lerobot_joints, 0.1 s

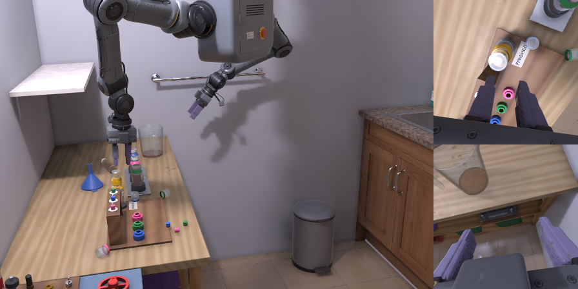R joints 0 65 -38 116 -25 -20 53, 404 -240 173, 48 43 -76, 67 -74 0, 94. L joints -9 106 -52 129 -27 -24 -104, 185 471 190, 6 7 -100, -56 -82 -9, 31. Torso joints 656. Base. Camera -899 1491 717, 53 -79 -31, -84 -55 -3
{"right_j1.pos": -0.2, "right_j2.pos": 64.7, "right_j3.pos": -38.1, "right_j4.pos": 116.3, "right_j5.pos": -24.6, "right_j6.pos": -20.5, "right_j7.pos": 52.8, "right_grip.pos": 100, "left_j1.pos": -9.0, "left_j2.pos": 106.2, "left_j3.pos": -52.1, "left_j4.pos": 129.4, "left_j5.pos": -27.1, "left_j6.pos": -23.5, "left_j7.pos": -103.6, "left_grip.pos": 33, "t1.pos": 656.2, "forward.pos": 0.0, "left.pos": 0.0, "turn_left.pos": 0.0}

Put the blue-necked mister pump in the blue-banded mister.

{"right_j1.pos": -0.2, "right_j2.pos": 64.8, "right_j3.pos": -38.1, "right_j4.pos": 116.3, "right_j5.pos": -24.7, "right_j6.pos": -20.5, "right_j7.pos": 52.8, "right_grip.pos": 100, "left_j1.pos": -9.5, "left_j2.pos": 110.3, "left_j3.pos": -56.3, "left_j4.pos": 125.7, "left_j5.pos": -22.2, "left_j6.pos": -13.7, "left_j7.pos": -107.4, "left_grip.pos": 33, "t1.pos": 656.2, "forward.pos": 0.1, "left.pos": 0.0, "turn_left.pos": 0.0}
